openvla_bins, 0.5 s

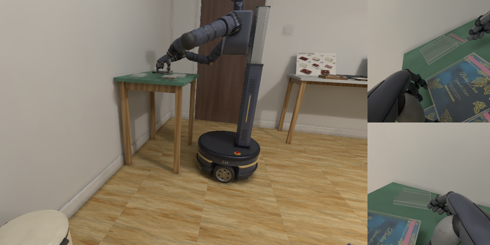R -185 -468 1593, -42 90 -15, -91 -41 10, 77, tips 13 1 124, 21 93 126, 4 93 125, -12 94 122, -28 95 107. L -159 -396 1440, -5 85 52, 99 10 -6, 45, tips 13 -6 124, 14 -87 125, 6 -44 74, -10 -40 66, -21 -39 60. Base. Camera 956, 4 -94 -34

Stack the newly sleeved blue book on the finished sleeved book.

159 145 97 128 128 128 207 128 127 128 128 128 128 128 128 128 128 128 128 128 128 128 160 147 93 128 128 128 110 127 127 128 128 128 128 128 128 128 128 128 128 128 128 128 128 128 128
